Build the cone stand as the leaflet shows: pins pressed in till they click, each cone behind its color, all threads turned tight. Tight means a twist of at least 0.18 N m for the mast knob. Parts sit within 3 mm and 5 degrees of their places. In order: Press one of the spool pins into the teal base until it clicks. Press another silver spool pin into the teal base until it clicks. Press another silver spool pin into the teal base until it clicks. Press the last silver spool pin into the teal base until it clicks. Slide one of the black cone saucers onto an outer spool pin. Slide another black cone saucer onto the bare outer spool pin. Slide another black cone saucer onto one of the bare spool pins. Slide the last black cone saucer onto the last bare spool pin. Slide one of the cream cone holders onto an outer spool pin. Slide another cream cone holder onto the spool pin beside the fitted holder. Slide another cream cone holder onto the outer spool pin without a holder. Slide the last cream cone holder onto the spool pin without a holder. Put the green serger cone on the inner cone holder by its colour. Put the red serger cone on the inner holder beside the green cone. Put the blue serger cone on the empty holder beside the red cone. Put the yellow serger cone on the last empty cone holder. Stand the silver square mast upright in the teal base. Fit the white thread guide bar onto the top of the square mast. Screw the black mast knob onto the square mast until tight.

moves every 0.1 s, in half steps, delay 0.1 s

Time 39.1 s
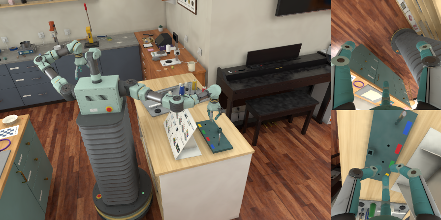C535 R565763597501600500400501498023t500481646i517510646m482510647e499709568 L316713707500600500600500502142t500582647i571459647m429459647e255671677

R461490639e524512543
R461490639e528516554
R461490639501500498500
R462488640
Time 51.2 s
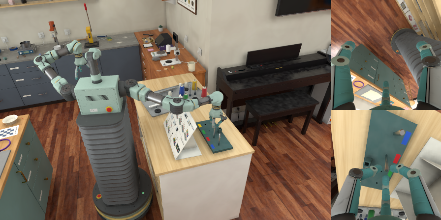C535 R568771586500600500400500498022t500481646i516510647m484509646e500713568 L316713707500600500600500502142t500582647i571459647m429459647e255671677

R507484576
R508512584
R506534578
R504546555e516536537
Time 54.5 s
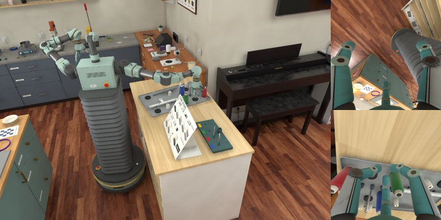C535 R550777698500600500400500495023t500480646i517510647m483510646e485717669 L292713792500600500600500505142t500582647i571459647m429459647e232671760

hold
hold
hold
hold
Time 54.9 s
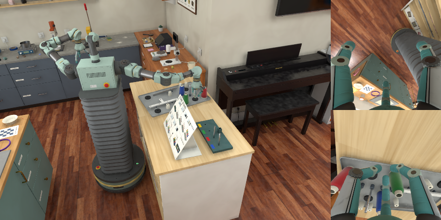C535 R550777698500600500400500495023t500480646i517510647m483510646e485717670 L293712791500600500600500505142t500582647i571459647m429459647e232671760

hold
hold
hold
R502490517
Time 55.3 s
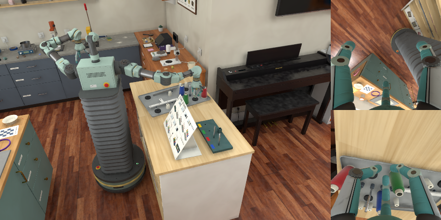C535 R550777699500600500400500494023t500480646i517510647m483510646e485717670 L292713793500600500600500505142t500582647i571459647m429459647e232671760

R501484543 L497498497
R505472579
R507464604500500497500
R510458623e530484587
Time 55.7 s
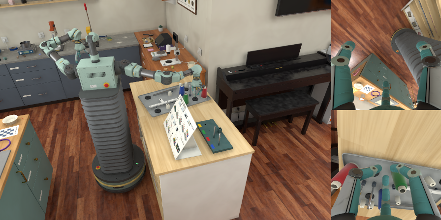C535 R550775704500600500400500495023t500480646i517510647m483510646e487716673 L292713792500600500600500505142t500582647i571459647m429459647e232671760

R511456631e528480598
R512456634501500498500
R510456633501500498500
R509456627
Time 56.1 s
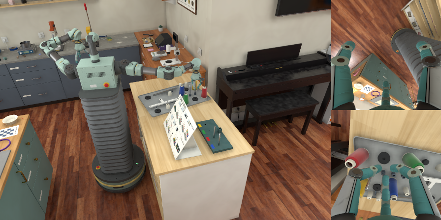C535 R553769724501600500400501495023t500480646i517510647m483510646e492712688 L292713792500600500600500505142t500582647i571459647m429459647e232671760

R508460616501500498500
R507472592
R503488565
R501510537
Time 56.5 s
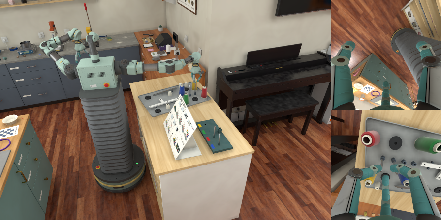C535 R554763744501600500400501495023t500480646i517510647m483510646e494707705 L292713792500600500600500505142t500582647i571459647m429459647e232671760

R499524517501500498500
R499522504
hold
hold
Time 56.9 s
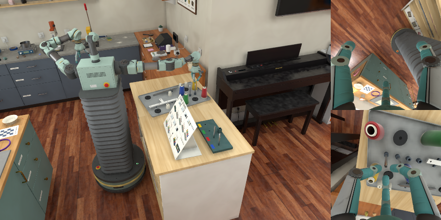C535 R555766749502600500400502495023t500480646i517510647m483510646e494706711 L292713792500600500600500505142t500582647i571459647m429459647e232671760

hold
hold
hold
hold
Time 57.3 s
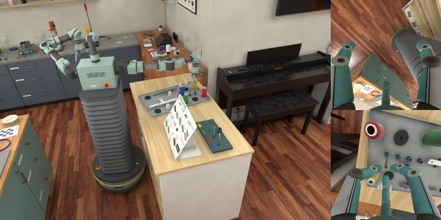C535 R555767749502600501400502495023t500480646i517510647m483510646e494706711 L292713792500600500600500505142t500582647i571459647m429459647e232671760

hold
hold
R495496496
hold
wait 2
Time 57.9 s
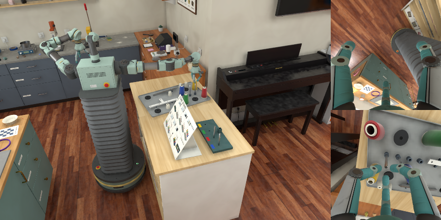C535 R555767749502600501400502495023t500480646i517510647m483510646e494706710 L292713792500600500600500505142t500582647i571459647m429459647e232671760

R497508497
R497522500
R497534500
R497540500t500503500i496498500m503498500
R496538499t500504500m504498500
